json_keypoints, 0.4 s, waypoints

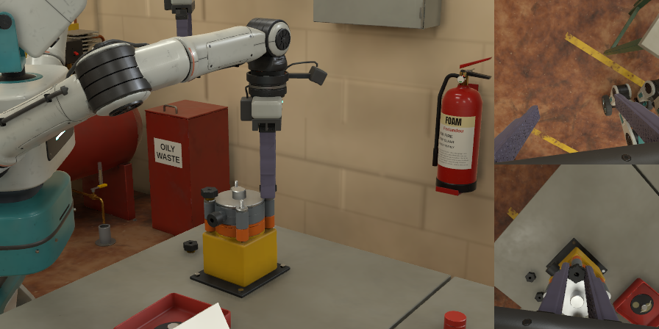R 527 -127 163, 0 0 -100, -7 -100 0, 26. L 351 445 296, 0 0 -100, 0 -100 0, 128. Camera 484 -1299 572, 1 95 -30, 100 -1 -2
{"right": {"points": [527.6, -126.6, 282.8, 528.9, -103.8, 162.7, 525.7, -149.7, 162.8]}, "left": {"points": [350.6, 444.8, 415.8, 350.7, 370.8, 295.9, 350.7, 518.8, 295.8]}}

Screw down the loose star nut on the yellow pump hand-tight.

{"right": {"points": [527.6, -126.8, 282.7, 535.8, -121.4, 162.7, 518.9, -132.1, 162.7]}, "left": {"points": [350.6, 444.9, 415.7, 350.7, 370.7, 295.8, 350.7, 518.7, 295.7]}}
